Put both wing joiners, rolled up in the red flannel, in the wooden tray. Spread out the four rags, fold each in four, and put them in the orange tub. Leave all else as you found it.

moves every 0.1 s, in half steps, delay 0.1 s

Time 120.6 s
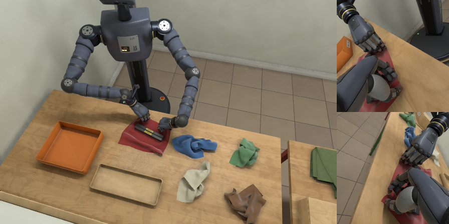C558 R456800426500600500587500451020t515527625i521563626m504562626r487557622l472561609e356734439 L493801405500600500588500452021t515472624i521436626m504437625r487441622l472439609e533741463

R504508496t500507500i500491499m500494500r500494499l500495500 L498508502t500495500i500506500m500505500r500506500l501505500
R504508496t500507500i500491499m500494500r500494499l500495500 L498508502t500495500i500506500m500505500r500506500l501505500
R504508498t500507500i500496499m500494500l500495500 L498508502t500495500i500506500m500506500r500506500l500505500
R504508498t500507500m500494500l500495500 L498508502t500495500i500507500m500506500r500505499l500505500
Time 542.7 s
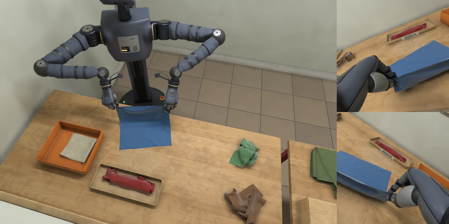C558 R419769424525596490499490400000t515539625i517553626m506545563r490543556l478542551e327711451 L491769423475596491501510600000t515456625i521446626m504451626r487453621l472452610e567700497

R500516518 L500514518
R501508508 L501508510
hold
R500500500
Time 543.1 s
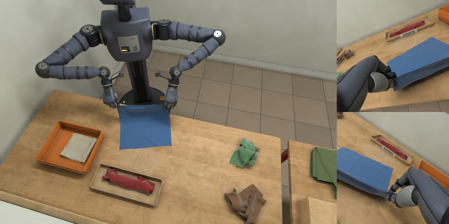C558 R419773428525596491499490400000t515539625i517553626m506545563r490543556l478542551e327714451 L491772427475596491501509600000t515456625i521446626m504451626r487453621l472452610e568703499

hold
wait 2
R503496490502500500500 L503496490502498500500
R506492475504498502500 L506492479506498499500
R509490465508496501500e507476493 L509490469510498499500
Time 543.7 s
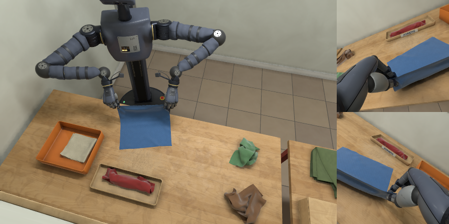C558 R419772426525596492500491400000t515539625i517553626m506545563r490543556l478542551e328714450 L492772426475597492500508600000t515456625i521446626m504451626r487453621l472452610e568702498

R510488457510496501500 L513488461512496501500e488472477
R512484453512498501500 L514486457512496501500
R514484451512498499500 L514486455512496499500
R512490451512496499500 L512494455514496499500e483496467
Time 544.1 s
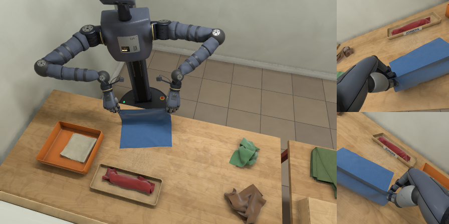C558 R422769417524597500502499400000t515539625i517553626m506545563r490543556l478542551e329708449 L495769418475597500498499600000t515456625i521446626m504451626r487453621l472452610e565697493

R508496449512496501500 L508502453514496501500
R505504447512498501500 L504512453512496501500
R504512449512498499500 L500516454510498501500
R500518450510498499500 L500518456510498499500
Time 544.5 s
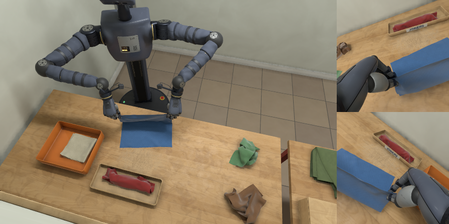C558 R424769407524597510504509400000t515539625i517553626m506545563r490543556l478542551e333706446 L496770408475596509495490599000t515456625i521446626m504451626r487453621l472452610e561696486

R498518452510498501500 L500520456510498499500
R500520452510498501500 L500522456510498501500
R500522452510498499500e521504486 L500526460510498501500
R500528456510498499500 L501528462508498499500
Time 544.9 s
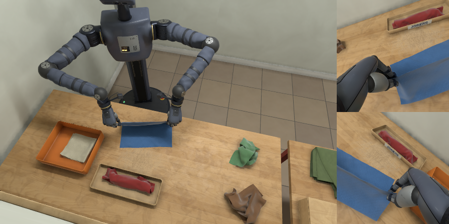C558 R424774396523596518506517402000t515539625i517553626m506545563r490543556l478542551e336708444 L496775399474595517494481598000t515456625i521446626m504451626r487453621l472452610e555697477

R500530460508500501500 L501532464508498499500
R501536464508500501500 L501536468508500501500
R503536464508500501500 L503534468508500501500
R503538464508500501500 L503536468506500499500
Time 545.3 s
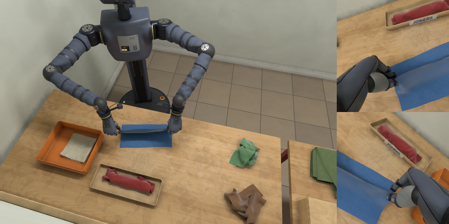C558 R424781388523594525507524403000t515539625i517553626m506545563r490543556l478542551e342711441 L496782392474594523494475597000t515456625i521446626m504451626r487453621l472452610e549701469

R503540466508500499500 L503536470506500499500
R501542468506500499500 L502538472506500499500
R500540472506502501500 L502538474506500499500
R500538476506502501500 L502536478506500499500e470528477
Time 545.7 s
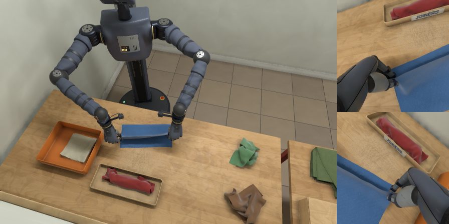C558 R424790381523592531507530405000t515539625i517553626m506545563r490543556l478542551e349716438 L497790385474592528494470595000t515456625i521446626m504451626r487453621l472452610e543708463

R502534480504500500500e527516492 L502532482504498502500e474522478
R501528486504500500500 L501524486
R501516488 L501516490502500500500
R500510496 L502510496
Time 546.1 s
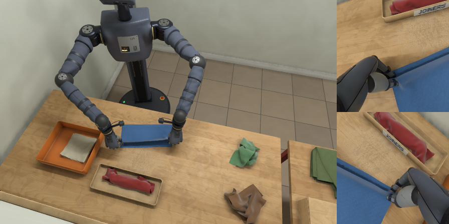C558 R424796377523591534506534406000t515539625i517553626m506545563r490543556l478542551e355720437 L497796382473591530494467594000t515456625i521446626m504451626r487453621l472452610e538713459

hold
R498500500
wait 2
L500498498
R500496496t501509497i501491497m500500501r500500501l500500501 L500496496t501488496i500508497m500500499r499495502l499495501
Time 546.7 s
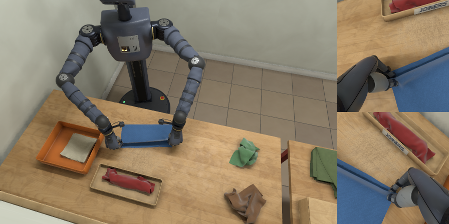C558 R424797376523591534506534406000t515539625i517553626m506545563r490543556l478542551e356721437 L497797381473591531494466594000t515456625i521446626m504451626r487453621l472452610e536714459

R499492494t500490500i498511501m500499505r500498504l501499504 L501494492t500510501i501489502m499482502r499483503l497483503
R499488490t500471500i498530500m500499506r500498508l501498507 L503492488t501528501i500472501m500465501r498468502l499464501
R499484490t500466499i498536499m500498508r500498508l500498504 L505488488t500540499i499469499m500464499r499464499l501469499
R499482490t500475499m500500507 L503484490i499479498r501476498l502480497
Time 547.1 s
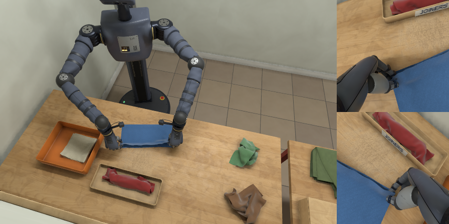C558 R424796375523591534506534406009t515530625i516563627m506544567r490541560l479540555e356721436 L498796379473591531494466594016t515465626i522435628m503434628r486436624l469433613e535715458

R499480492l500500502 L501480492i500488498r502489498l502489497
R500478496r500500501 L500478496i500495499r502496499l502493498
R500478498 L502476498
R500480498 L502476498
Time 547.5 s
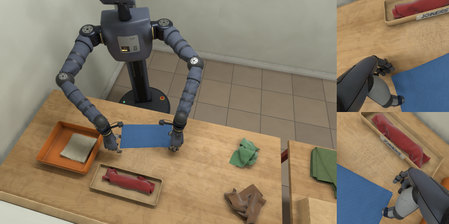C558 R424792373523591534506534406047t515505624i515589625m506544574r490541565l478540558e356719436 L498792378473591531494466594069t515495624i521411626m504411625r487411622l472409609e535713457

R500480498l500499501 L502478498
R498480498 L502480500
R498482498 L502482500
R500486500l501500500 L500484500
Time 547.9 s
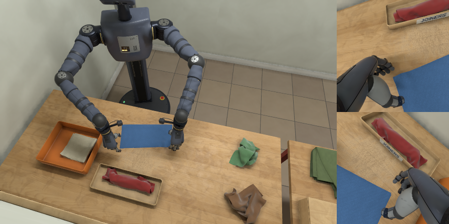C558 R424787373523591534506534406047t515504624i515590625m506544574r490540566l478539559e356717436 L499788377473591531494466594070t515496624i521411626m504411625r488410622l473408608e536711458

R500490500 L500490500
L500494500
hold
L500500500
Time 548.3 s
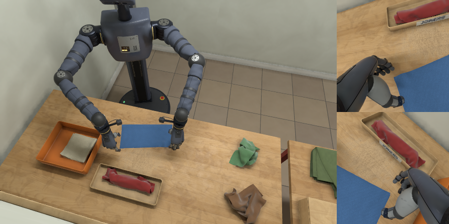C558 R424785373523591534506534406047t515504624i515590625m506544574r490541566l479539559e355716436 L499785377473591531494466594070t515496624i521411626m504411625r488410622l473408608e536710458

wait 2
Rt500498500i501502500m500500504r500499501
Rt500493501i502508501m499501521r500497512l500499504
Rt500488500i504512500m498522542r498508538l500501526
Rt500487498i505510499m498555544r497540553l497524546
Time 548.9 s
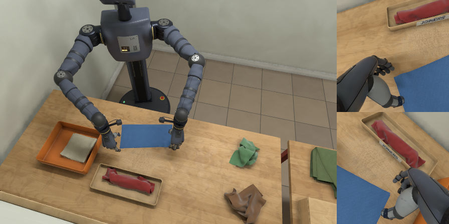C558 R424785373523591534506534406051t515502625i516593626m506543581r490539569l479539560e355716436 L499785377473591531494466594070t515496624i521411626m504411625r488410622l473408608e536710458

Rt500491498i504508498m499553527r496565540l492559539
Rm500538508r498550518l493562515
Rm500517500r501525501
Rr501512498l500514494
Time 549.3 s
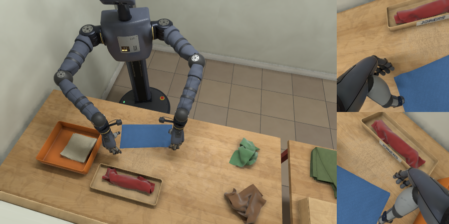C558 R424785373523591534506534406096t515488623i521605624m504598626r486595624l472590609e355716436 L499785377473591531494466594070t515496624i521411626m504411625r488410622l473408608e536710458

Rl500505497
R502498500500496500500t500506502i500489502m500493500r500497499l500495503 L498498502500502500500
R506496501496490502500t500511501i500483501m500488500r500490499l500490505 L495496507498510498500
R512494503494484503500t500514501i500486501m500488500r500489499l500490504 L489494511494518497500
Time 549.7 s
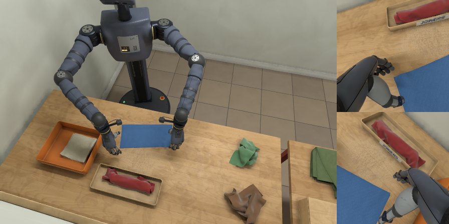C558 R424785373522591534507534406096t515489623i521603625m504604625r487604622l472601604e356716436 L498785377473591531494466594070t515496624i521411626m504411625r488410622l473408608e536710458

R516492505490476503500t500511500i500496500m500495500r500491500l500495502 L485492515490526497500e513490507
R518490504488472503500t500503500i500499500m500495500 L483490518490530497500e515490509
R520490504488470503500t500501500i500499500m500499500 L482490520490532497500e511492507
R520490504488470503500t500505500i500496500m500498500 L480490520490534495500
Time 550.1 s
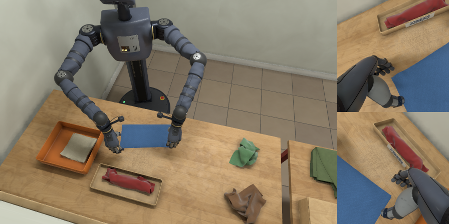C558 R427784373515594531522528406074t515503625i521591626m504593625r487591622l472592608e356716436 L496784380481594530510472595070t515496624i521411626m504411625r488410622l473408608e538708460

R520488504488468503500t500499500i500501500 L480490520488534495500
R522488504486468503500t500504500i500498500m500498500e510490495 L480490520488534497500
R523490506486468503500t500499500i500501500m500498500 L480490522490534497500
R523492506488468503500 L478492522490534495500
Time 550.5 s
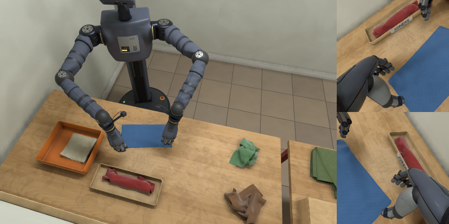C558 R431782374506597525543520412071t515504625i521589626m504591625r487590622l472592608e358715435 L492782384491597525533479592070t515496624i521411626m504411625r488410622l473408608e541707462

R523496506490468503500 L478494522490534497500
R527500506492468501500 L476496522490534499500
R531502507492468497500 L472500523492536501500
R533504507494466497500 L470502525494536503500
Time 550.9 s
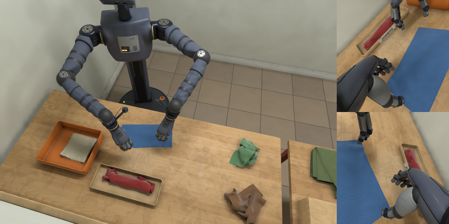C558 R436781375499598518563515423070t515504625i521589626m504590625r487590622l472592608e360716435 L487780389499598518555485582070t515496624i521411626m504411625r488410622l473408608e543708464

R533506507494466497500 L468504525494536503500e500510500
R533506507494468497500 L466506527494534503500e498508498
R535506507496468496500 L466506525494534505500
R533506507496466496500 L466506525494536505500
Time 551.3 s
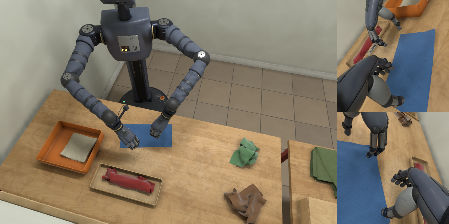C558 R443782376497599512580509441070t515504625i521589626m504590625r487590622l472592608e364719434 L481781394502599513575490565070t515496624i521411626m504411625r488410622l473408608e544711464

R535506507494466497500 L466508527494536505500
R533506507494466497500 L466506525494536505500
R533506507494466497500 L466506525494536503500
R533506509494466497500 L466506525494536503500
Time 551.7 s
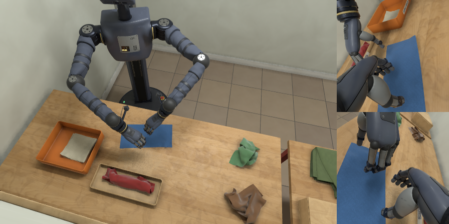C558 R451783378497600508593505463070t515504625i521589626m504590625r487590622l472592608e371723434 L473783399502600508590495543070t515496624i521411626m504411625r488410622l473408608e543715464

R533506509496466496500 L466506527494534505500e492512495
R531506507496468496500 L468506525494532505500e492510495
R529504506494472497500 L472504523496530502500e487510491
R524502504496476498500 L476504518496526502500
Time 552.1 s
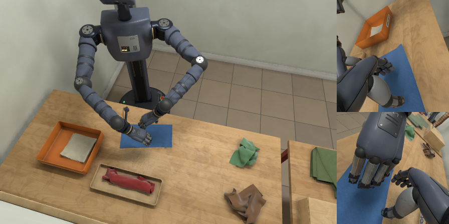C558 R458785379499600503599502487070t515504625i521589626m504590625r487590622l472592608e380727434 L466784404501600503598499518070t515496624i521411626m504411625r488410622l473408608e541718462

R518502504498482498500 L481504514496520502500
R512502503498488498500 L489502511498514500500
R506500501498494500500 L494500505
hold
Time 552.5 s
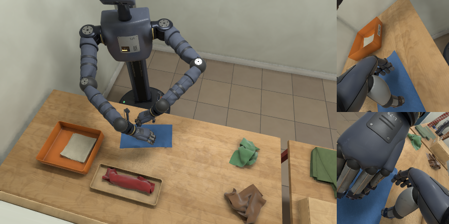C558 R462785380500600501600500501070t515504625i521589626m504590625r487590622l472592608e386728435 L462785407500600500600500502070t515496624i521411626m504411625r488410622l473408608e539720461

R498500500
hold
hold
R500508500 L500508502
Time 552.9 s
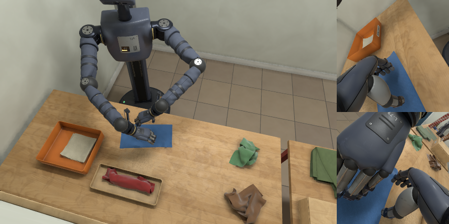C558 R462785380500600500600500502070t515504625i521589626m504590625r487590622l472592608e387728435 L462785407500600500600500502070t515496624i521411626m504411625r488410622l473408608e538720461

R500516500 L500516502
R500526500 L500526500
R500532498 L498532500
R500534498500498498500 L498534500500500502500
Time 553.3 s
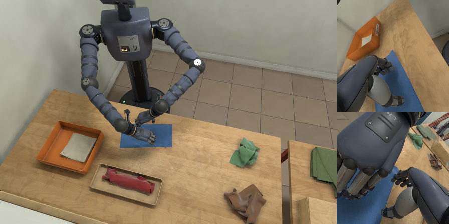C558 R462788380500600500600500502070t515504625i521589626m504590625r487590622l472592608e387729435 L462788408500600500600500502070t515496624i521411626m504411625r488410622l473408608e538722461

R500532500 L500534500
R500534502e512508505 L500534500e494512499
R500532500 L498532502
R500524498 L500524500
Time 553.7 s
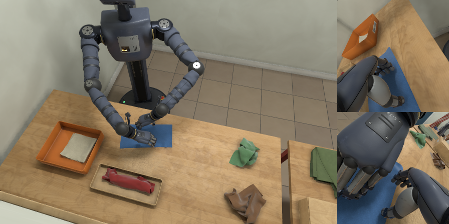C558 R462796380501600501600499503070t515504625i521589626m504590625r487590622l472592608e390733436 L461796408499600500600501502070t515496624i521411626m504411625r488410622l473408608e537726461

R500516500 L500518500
R500508502 L500508500
hold
hold
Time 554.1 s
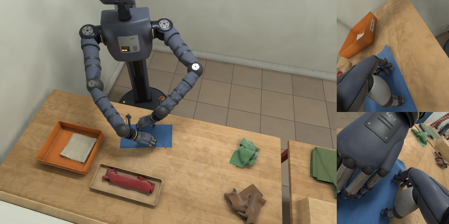C558 R462800380501600500600499503070t515504625i521589626m504590625r487590622l472592608e393734437 L461800408499600500600501502070t515496624i521411626m504411625r488410622l473408608e536728461

L500500500500498500500
L500500500
hold
hold
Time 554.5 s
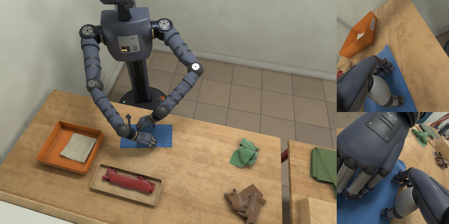C558 R462800380501600500600499503070t515504625i521589626m504590625r487590622l472592608e392734437 L461800408499600500600501503070t515496624i521411626m504411625r488410622l473408608e536728461

R500502500 L500502500
R500504500 L500504500
R500504500 L500504502
R500504500 L500504500
R500504500 L500504500
